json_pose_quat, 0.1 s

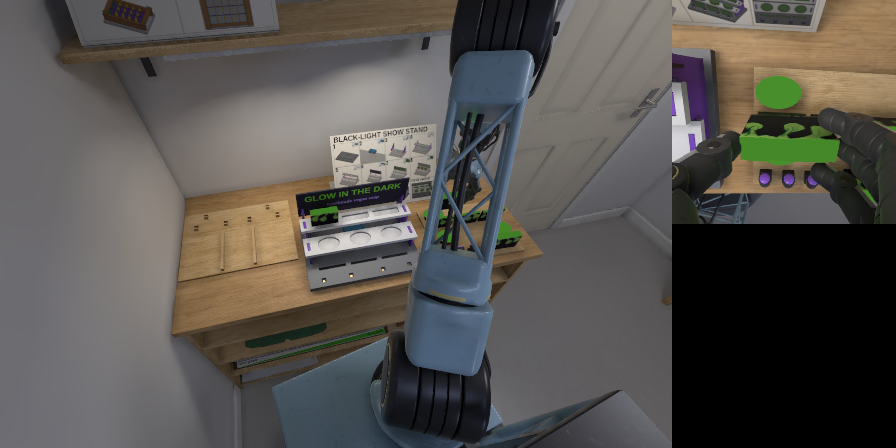R 557 -480 1037, 7 -4 -100, -20 -98 2, 88, tips 0 -52 176, 30 40 178, 0 59 178, -30 40 178. Base. Camera 11 173 1780, 59 -25 -77, -38 -92 0
{"arm": {"position": [0.557, -0.480, 1.037], "rotation": [0.014, 0.994, -0.098, 0.037], "gripper": 0.088, "thumb": [0.000, -0.052, 0.176], "index": [0.030, 0.040, 0.178], "middle": [0.000, 0.059, 0.178], "ring": [-0.030, 0.040, 0.178]}, "base": [0.000, 0.000, 0.000]}

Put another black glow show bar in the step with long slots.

{"arm": {"position": [0.556, -0.417, 1.058], "rotation": [0.014, 0.994, -0.096, 0.050], "gripper": 0.072, "thumb": [0.000, -0.045, 0.175], "index": [0.030, 0.043, 0.178], "middle": [0.000, 0.041, 0.178], "ring": [-0.030, 0.042, 0.178]}}
